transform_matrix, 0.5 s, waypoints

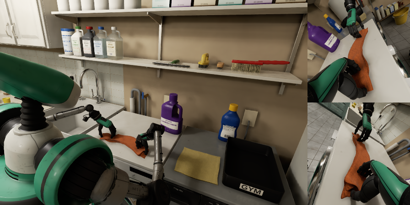R 530 -70 867, 1 3 -100, 33 94 3, 56, tips 15 11 124, 21 82 125, 4 82 125, -13 83 122, -28 85 109. L 517 213 868, 1 0 -100, -45 89 -1, 56, tips 15 -11 125, 21 -82 126, 4 -82 125, -13 -82 122, -28 -85 109. Base. Camera -155 -549 1510, 80 48 -37, 52 -85 3
right matrix: -0.945 0.327 0.006 0.530 0.327 0.945 0.025 -0.070 0.003 0.026 -1.000 0.867; gripper: 0.056; thumb: 0.015 0.011 0.124; index: 0.021 0.082 0.125; middle: 0.004 0.082 0.125; ring: -0.013 0.083 0.122; little: -0.028 0.085 0.109
left matrix: -0.891 -0.454 0.013 0.517 -0.454 0.891 -0.003 0.213 -0.010 -0.009 -1.000 0.868; gripper: 0.056; thumb: 0.015 -0.011 0.125; index: 0.021 -0.082 0.126; middle: 0.004 -0.082 0.125; ring: -0.013 -0.082 0.122; little: -0.028 -0.085 0.109
base: 0.000 0.000 0.000

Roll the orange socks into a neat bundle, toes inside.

right matrix: -0.945 0.327 0.003 0.532 0.327 0.945 0.025 -0.064 0.005 0.025 -1.000 0.863; gripper: 0.040; thumb: 0.015 0.018 0.124; index: 0.021 0.073 0.125; middle: 0.004 0.073 0.125; ring: -0.013 0.073 0.122; little: -0.028 0.076 0.109
left matrix: -0.891 -0.454 0.009 0.519 -0.454 0.891 -0.001 0.208 -0.008 -0.005 -1.000 0.863; gripper: 0.039; thumb: 0.015 -0.018 0.125; index: 0.021 -0.072 0.126; middle: 0.004 -0.073 0.125; ring: -0.013 -0.072 0.122; little: -0.028 -0.075 0.109
